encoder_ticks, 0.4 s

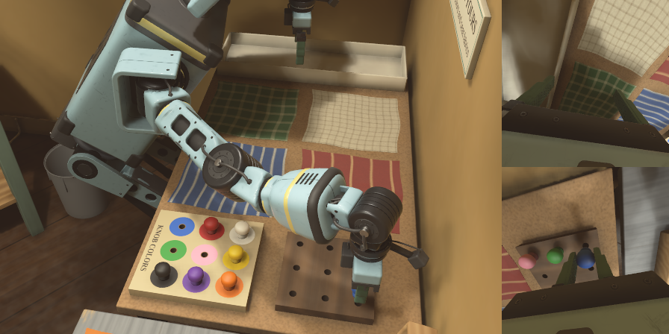R joints 122 59 -49 34 58 -107 -23, 527 -696 872, 2 2 -100, -14 -99 -2, 31. L joints 148 19 -85 104 113 -97 87, 431 29 961, 0 0 -100, 0 -100 0, 110. Torso joints 262. Base. Camera 346 -1299 1730, -3 74 -67, 100 3 -1
3431,2716,1485,2431,2712,830,1792,31,3728,2263,1085,3227,3335,947,3039,110,262,0,0,2048

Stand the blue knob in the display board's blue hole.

3327,2845,1553,2709,2819,741,1927,26,3728,2263,1086,3228,3335,947,3040,110,262,0,0,2048
